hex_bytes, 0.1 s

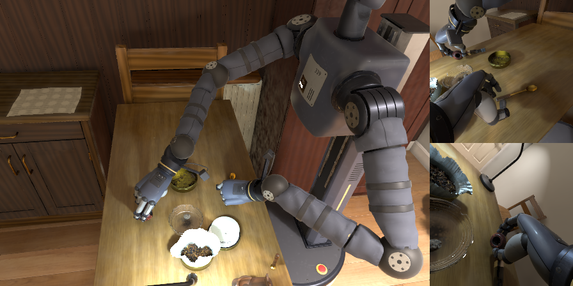R -164 774 548, -37 92 -11, -39 -26 -88, 35, tips 14 21 124, 23 70 125, 6 71 125, -10 43 56, -22 42 51. L 100 793 649, 5 88 47, 99 0 -11, 10, tips 18 -29 106, 17 -65 108, 6 -44 74, -10 -40 66, -21 -39 60. Camera 822, 3 67 75, 100 -5 0

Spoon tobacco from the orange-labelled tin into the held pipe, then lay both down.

8127F3836800800800CB68108007FF8008008008008008008008008008008008007F88887797F587A7F8E5A800800800800800800800800800800800800800800800
